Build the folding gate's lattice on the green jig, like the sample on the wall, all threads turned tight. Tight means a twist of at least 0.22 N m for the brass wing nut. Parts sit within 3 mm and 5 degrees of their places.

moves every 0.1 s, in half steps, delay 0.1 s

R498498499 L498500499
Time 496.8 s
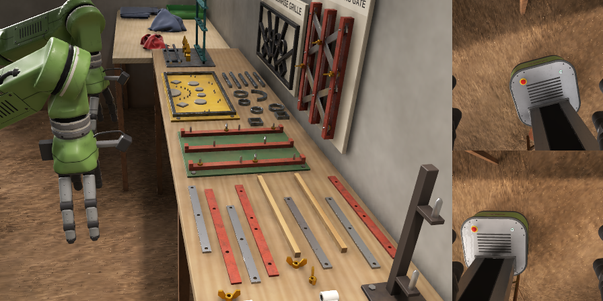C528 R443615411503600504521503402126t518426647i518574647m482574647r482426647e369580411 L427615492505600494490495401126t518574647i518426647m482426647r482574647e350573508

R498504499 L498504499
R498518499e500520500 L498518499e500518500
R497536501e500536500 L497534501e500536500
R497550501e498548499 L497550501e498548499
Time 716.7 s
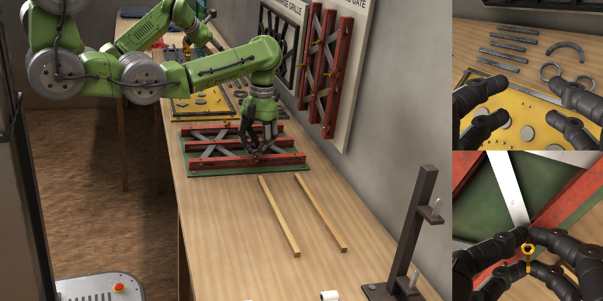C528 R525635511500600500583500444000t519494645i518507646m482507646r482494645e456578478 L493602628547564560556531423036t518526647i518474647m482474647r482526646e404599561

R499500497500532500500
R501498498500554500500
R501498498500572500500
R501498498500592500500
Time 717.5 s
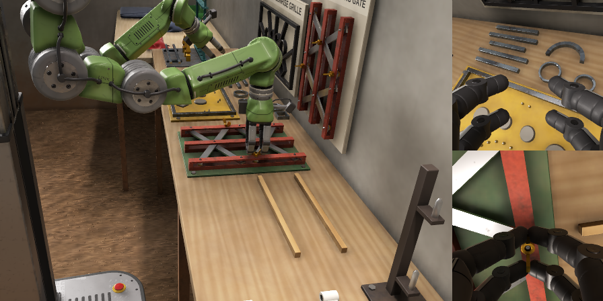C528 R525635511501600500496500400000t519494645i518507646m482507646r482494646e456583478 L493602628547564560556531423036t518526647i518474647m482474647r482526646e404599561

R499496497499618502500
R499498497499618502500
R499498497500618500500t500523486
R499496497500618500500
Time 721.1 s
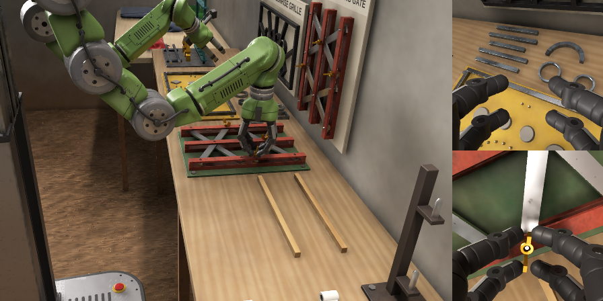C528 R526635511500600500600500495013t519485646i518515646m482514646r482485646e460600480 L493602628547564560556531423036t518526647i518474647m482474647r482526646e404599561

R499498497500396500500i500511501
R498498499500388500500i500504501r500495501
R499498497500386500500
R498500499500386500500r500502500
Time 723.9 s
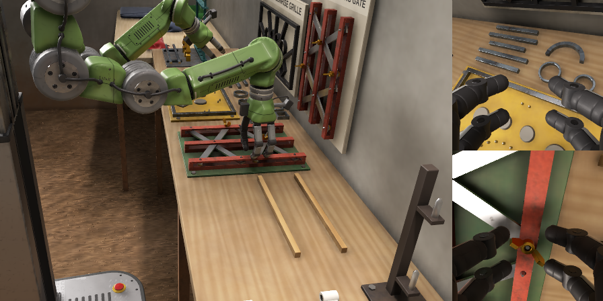C528 R525635511500600500536500407032t519476647i518524647m482524647r482476647e457583478 L493602628547564560556531423036t518526647i518474647m482474647r482526646e404599561

hold
hold
R498498499500466500500t500503500i500497500m500497500r500503500
R498498499500432500500t500505500i500495500m500495500r500505500
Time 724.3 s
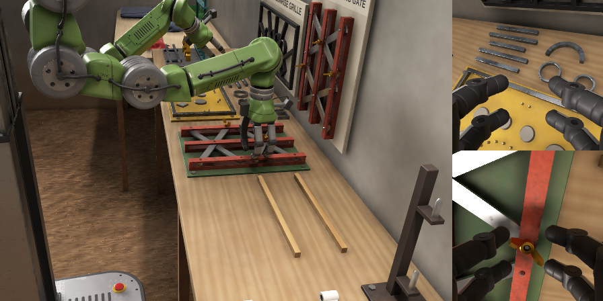C528 R526635511500600500538500407032t519477647i518524647m482524647r482476647e456580478 L493602628547564560556531423036t518526647i518474647m482474647r482526646e404599561

R498500499500418500500t500505500i500495500m500495500r500505500
R498498499502424501500t500505500i500495500m500495500r500505500
R498498499502442501500t500505500i500495500m500495500r500505500
R499498497501462498500t500505500i500495500m500495500r500505500
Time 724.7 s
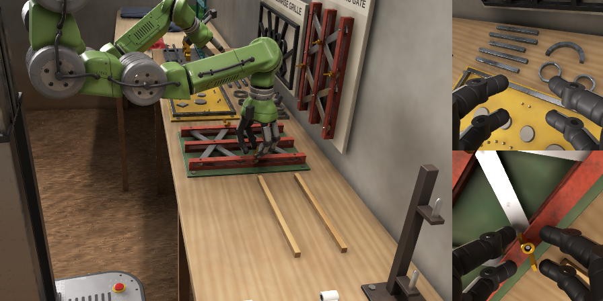C528 R525635511499600500580500440019t519483647i518518647m482518647r482482647e456578478 L493602628547564560556531423036t518526647i518474647m482474647r482526646e404599561

R499500497500482500500t500505500i500495500m500495500r500505500
R498498499500494500500t500505500i500495500m500495500r500505500
Rt500505500i500495500m500495500r500505500
R499498497500502500500t500500499i500495500m500497500r500506500
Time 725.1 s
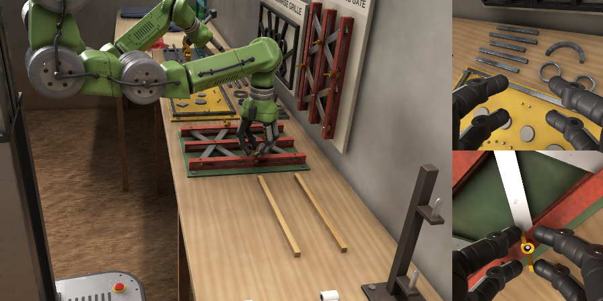C528 R525635511500600500587500451007t519489647i518512647m482512647r482488647e456577478 L493602628547564560556531423036t518526647i518474647m482474647r482526646e404599561

R499500497500516500500i500494500m500500499r500506500
R499500497500532500500i500494500r500506500
R498498499500554500500t500506498i500494497m500492497r500506497
R498498499500572500500t500516493i500481489m500477489r500519489
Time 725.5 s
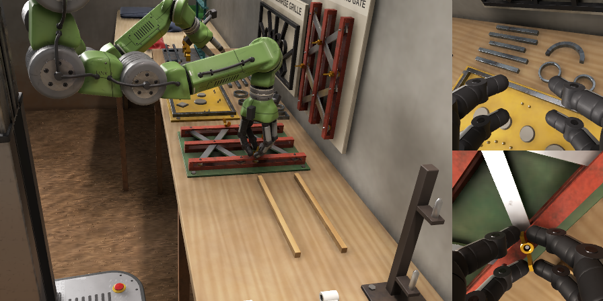C528 R525635511500600500579500438003t519487647i518506647m482513647r482494647e456578478 L493602628547564560556531423036t518526647i518474647m482474647r482526646e404599561

R498498499501590498500t500525487i500471480m500465480r500529479
R498498499501602498500t500525486i500468477m500464477r500533476
R500496500500608500500
R500496500500610500500
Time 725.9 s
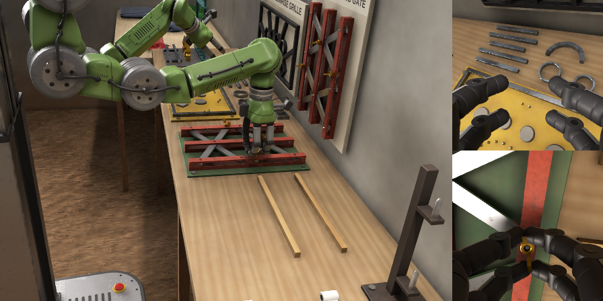C528 R525636511500600500525500403000t519491646i518504645m482509646r482496645e456581478 L493602628547564560556531423036t518526647i518474647m482474647r482526646e404599561

R501496498500612500500
R501496498498610499500
R501496498498610499500
R499496497500610500500
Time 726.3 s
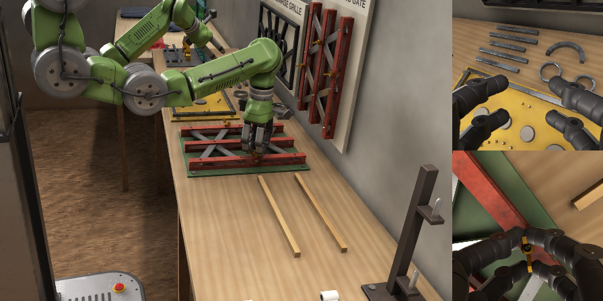C528 R525636511500600500442500419000t519491645i518504645m482509646r482496645e457585478 L493602628547564560556531423036t518526647i518474647m482474647r482526646e404599561

R499496497500610500500
R499496497500612500500
R499496497498612499500
R499496497500610500500
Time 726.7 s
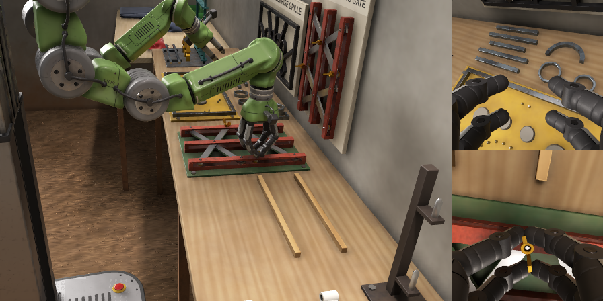C528 R525636511500600500403500474000t519491645i518504645m482509646r482496645e457587478 L493602628547564560556531423036t518526647i518474647m482474647r482526646e404599561

R499496497500610500500
R499496497500610500500
R499496497498612499500
R497496497500610500500
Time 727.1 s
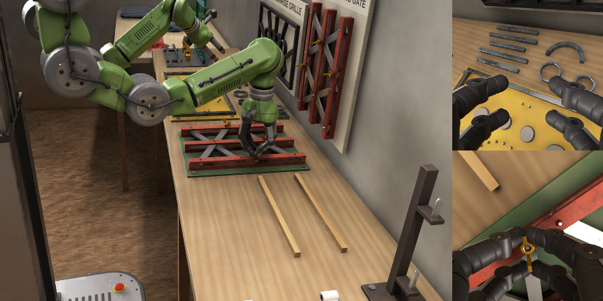C528 R526636511500600500413500549000t519491645i518504645m482509646r482496645e458590479 L493602628547564560556531423036t518526647i518474647m482474647r482526646e404599561

R497496497500610500500
R497496497500610500500
R497496497500610500500
R497496497500612500500
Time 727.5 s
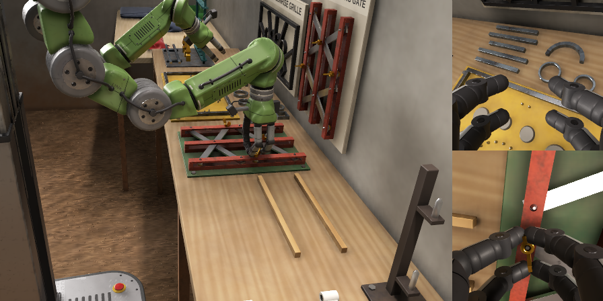C528 R526636511500600500481500598000t519491645i518504645m482509646r482496645e458594479 L494602628547564560556531423036t518526647i518474647m482474647r482526646e404599561

R497496497500612500500
R497494497500610500500
R496494499500610500500
R496494499500612500500
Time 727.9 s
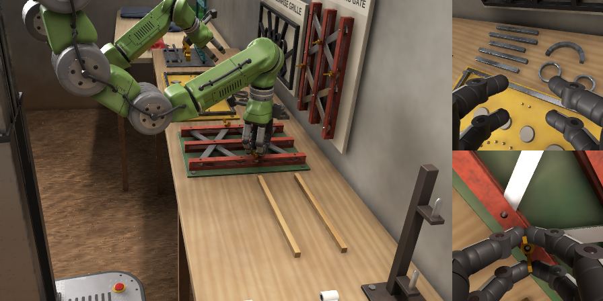C528 R526636511500600500548500588000t519491645i518504645m482509646r482496645e459596479 L494602628547564560556531423036t518526647i518474647m482474647r482526646e404599561

R496494499500610500500
R496494499500610500500
R498494499500610500500
R498494499500608500500
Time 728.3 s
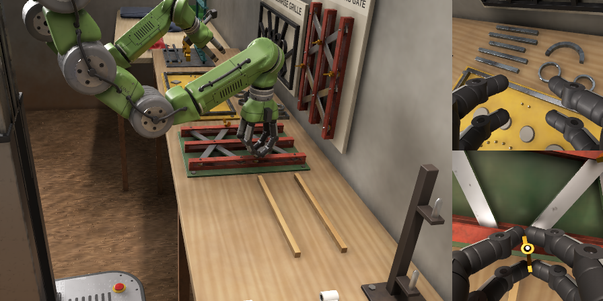C528 R526636511500600500596500529000t519491645i518504645m482509646r482496645e459598479 L494602628547564560556531423036t518526647i518474647m482474647r482526646e404599561

R498494499500594500500
R498494499501574498500
R498494499501544498500
hold
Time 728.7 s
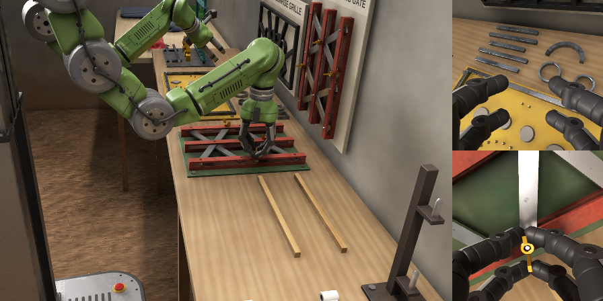C528 R525636511500600500594500467000t519491645i518504645m482509646r482496645e460599480 L493602628547564560556531423036t518526647i518474647m482474647r482526646e404599561

hold
R498494499500500500500
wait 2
R498494499500498500500t500518490i500475484m500473485r500526484
R498494499500494500500t500506497i500491496m500490496r500509496
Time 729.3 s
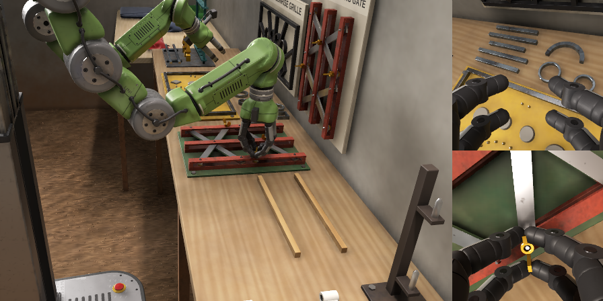C528 R525636511500600500594500466000t519491645i518504645m482509646r482496645e460599480 L493602628547564560556531423036t518526647i518474647m482474647r482526646e404599561

R498496499500494500500t500499500i500501500m500501500r500499500
R498496499500494500500t500499500m500501500
R498498499500490500500t500498499i500501499m500502499r500499499
R498500499500482500500t500498499i500501499m500502499r500499499
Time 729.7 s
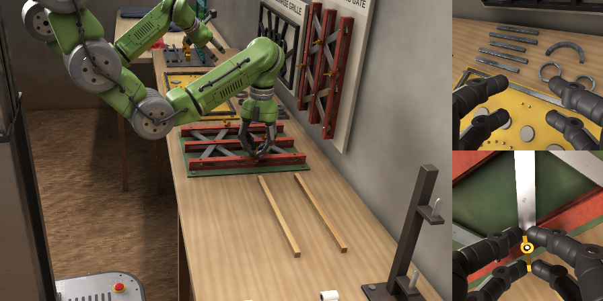C528 R526635511500600500596500471003t519489646i518507646m482511646r482492646e460599480 L493602628547564560556531423036t518526647i518474647m482474647r482526646e404599561

R498500499500462500500t500494500i500507499m500505500r500494499
R498500499500440500500t500489501i500516500m500511501r500485500
R498498499500416500500t500490501i500519500m500511501r500482500
R497500497500400500500t500494501i500512501r500488501
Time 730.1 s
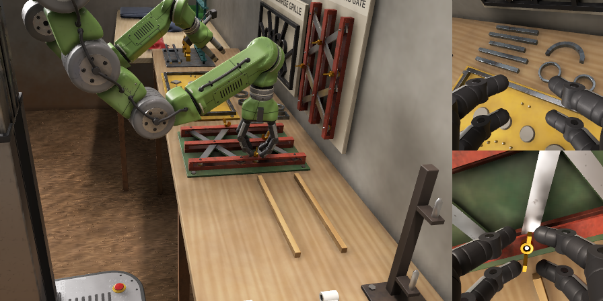C528 R526635511500600500599500510026t519479646i518521645m482520646r482480646e460598480 L493602628547564560556531423036t518526647i518474647m482474647r482526646e404599561

R497498497502392501500i500504501r500496500
R498500499502388501500i500499501m500502500r500501500
R498498499500388500500
R498500499500388500500
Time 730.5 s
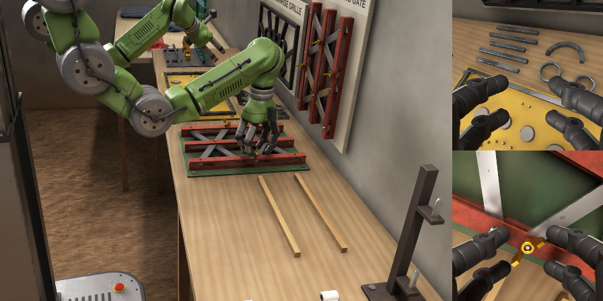C528 R526635511500600500564500577032t519477647i518524646m482524646r482476646e459597479 L493602628547564560556531423036t518526647i518474647m482474647r482526646e404599561

R498498499500390500500
R499498497500390500500
R499498497500390500500
R498500499500388500500
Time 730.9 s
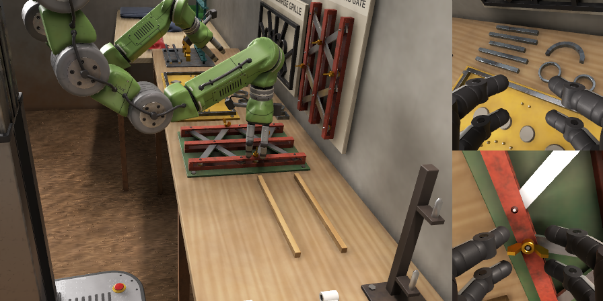C528 R526635511500600500491500600032t519477647i518524647m482524646r482476646e459595479 L493602628547564560556531423036t518526647i518474647m482474647r482526646e404599561

R498498499500388500500
R498498499500392500500
R499498497501406498500
R498498499500426500500
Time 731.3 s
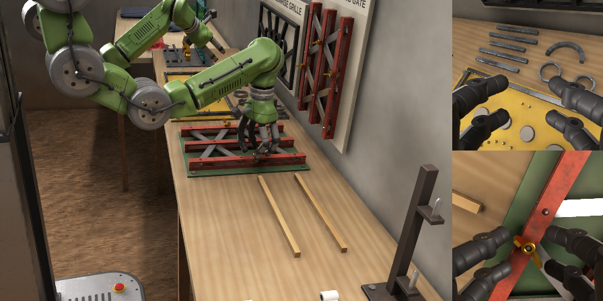C528 R526635511500600500426500567032t519477647i518524647m482524646r482476646e458592479 L493602628547564560556531423036t518526647i518474647m482474647r482526646e404599561

R498498499500456500500
R498498499
hold
hold
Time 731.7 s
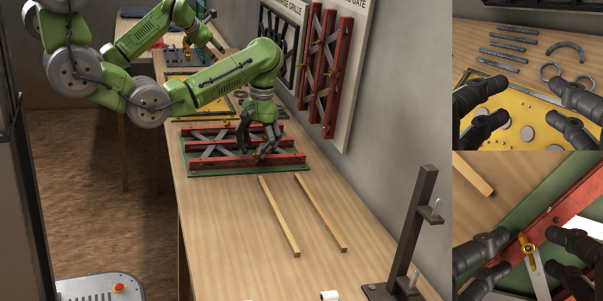C528 R526635511500600500414500551032t519477647i518524647m482524646r482476646e458592479 L493602628547564560556531423036t518526647i518474647m482474647r482526646e404599561

R498498499500472500500t500503500i500497500m500497500r500502500
R498498499500442500500t500505500i500495500m500495500r500504500
R498498499500428500500t500505500i500495500
R499500497500434500500t500505500i500495500m500495500r500504500
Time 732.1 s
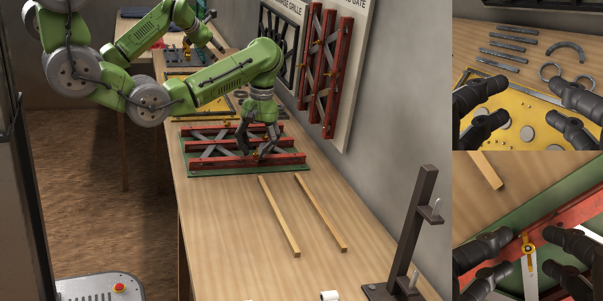C528 R525635511500600500402500522023t519481647i518520647m482520646r482479646e458591479 L493602628547564560556531423036t518526647i518474647m482474647r482526646e404599561

R499498497500450500500t500505500i500495500m500495500r500504500
R498498499500466500500t500505500i500495500m500495500r500504500
R498498499t500505500i500495500m500495500r500504500
R498500499502494501500t500505500i500495500m500495500r500504500
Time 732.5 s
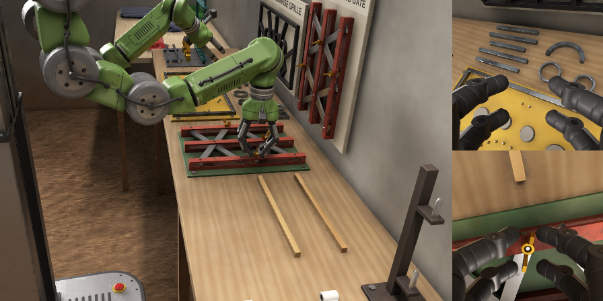C528 R526635511500600499400500496013t519486647i518515647m482515647r482483646e458590479 L493602628547564560556531423036t518526647i518474647m482474647r482526646e404599561

Rt500505500i500495500m500495500r500504500
R498498499501502498500t500505500i500500499m500495500r500504501
R498498499501516498500t500505500i500500499m500495500r500499500
R498500499500534500500t500504500m500495500r500499500
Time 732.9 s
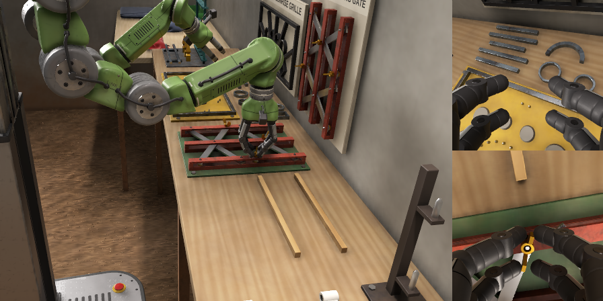C528 R525635511500600500400500496005t519493647i518514647m482510647r482486647e458590479 L493602628547564560556531423036t518526647i518474647m482474647r482526646e404599561

R499500497500554500500t500501500i500499500m500499500r500502500
R499500497500570500500t500510495i500485494m500486493r500517494
R498498499500588500500t500519488i500472485m500474483r500530484
R498498499500600500500t500525484i500466478m500466476r500535478
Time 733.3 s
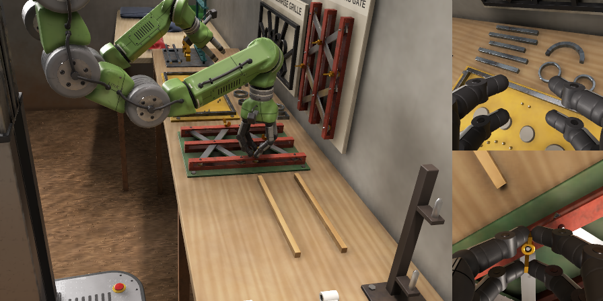C528 R526636511500600500411500545000t519496646i518510645m482505646r482491645e458592479 L493602628547564560556531423036t518526647i518474647m482474647r482526646e404599561

R498496499500604500500i500467479r500532479
R498496499500606500500i500468480r500531480
R498496499500608500500
R498496499500608500500
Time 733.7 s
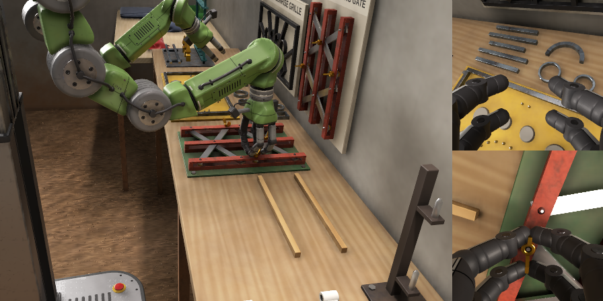C528 R525636511500600500465500594000t519496646i518509645m482505645r482492645e459594479 L493602628547564560556531423036t518526647i518474647m482474647r482526646e404599561

R498496499500606500500
R498496499500606500500
R498496499500606500500
R498496499500606500500
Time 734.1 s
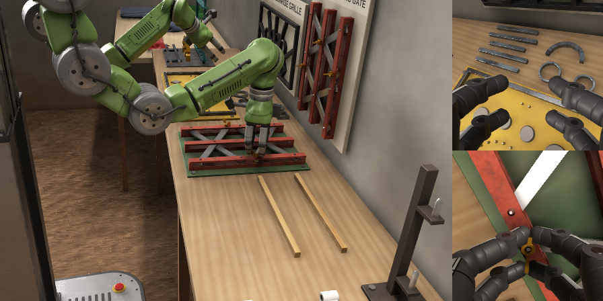C528 R525636511500600500529500596000t519496646i518509645m482505645r482492645e459596479 L493602628547564560556531423036t518526647i518474647m482474647r482526646e404599561

R498496499500606500500
R499496497500608500500
R499496497500606500500
R499496497498606499500
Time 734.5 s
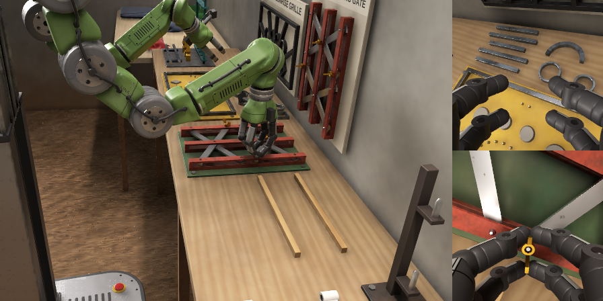C528 R525636511499600500587500550000t519496646i518509645m482505645r482492645e460598479 L493602628547564560556531423036t518526647i518474647m482474647r482526646e404599561

R499496497498606499500
R499496497501604498500
R499494497501592498500
R499494497500576500500
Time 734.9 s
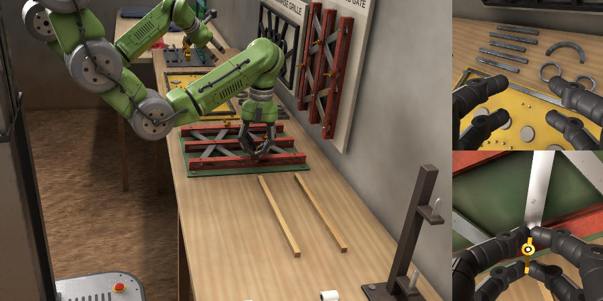C528 R525636511500600500596500472000t519496646i518509645m482505645r482492645e460600480 L493602628547564560556531423036t518526647i518474647m482474647r482526646e404599561

R499496497500544500500
R499494497500518500500
hold
hold
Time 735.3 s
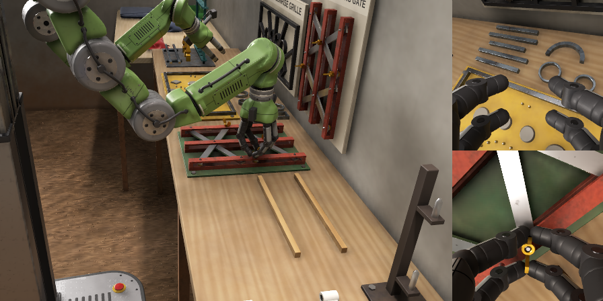C528 R525636511500600500588500453000t519496646i518509645m482505645r482492645e460600480 L493602628547564560556531423036t518526647i518474647m482474647r482526646e404599561

R499496497500496500500t499518489i500475486m500474484r500524486
R499496497500492500500t500506497i500491496m500491496r500509496
R499496497500492500500t500499500i500501500m500501500r500499500
R499496497500492500500t500499500i500501500m500501500
